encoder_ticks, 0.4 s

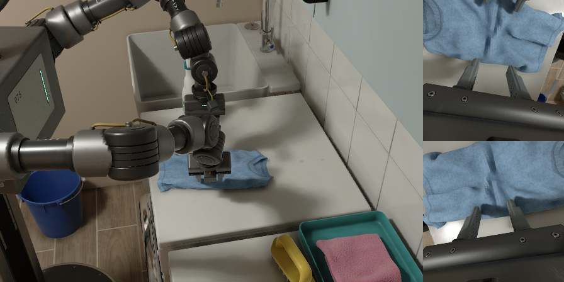R joints 98 6 -117 81 -37 20 -103, 558 52 39, -6 47 -88, 99 13 0, 48. L joints 115 22 -126 102 -53 19 87, 538 165 99, 1 -13 -99, -99 -13 1, 49. Torso joints 705. Base. Camera 686 -1033 995, -9 79 -61, 100 9 -3
3162,2111,718,2967,1623,2280,872,48,3361,2299,618,3209,1447,2263,3042,49,705,0,0,2048

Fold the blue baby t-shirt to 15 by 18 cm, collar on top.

3151,2105,715,2961,1627,2272,869,48,3254,2321,634,3184,1474,2175,2995,49,704,0,0,2048
